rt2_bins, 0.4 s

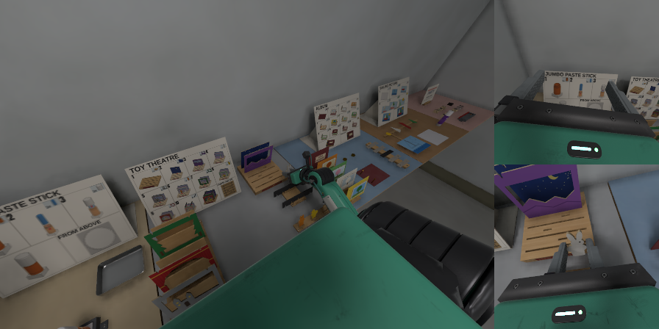R 491 -491 112, 78 -1 -62, -2 -100 -1, 33. L 468 516 483, 95 -11 -29, -13 -99 -5, 110. Base. Head -30 46. Camera 122 -40 730, 60 -35 -72, -50 -86 0

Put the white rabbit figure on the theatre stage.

0 198 148 124 129 114 128 189 128 128 128 128 128 128 0 128 128 128 128 128
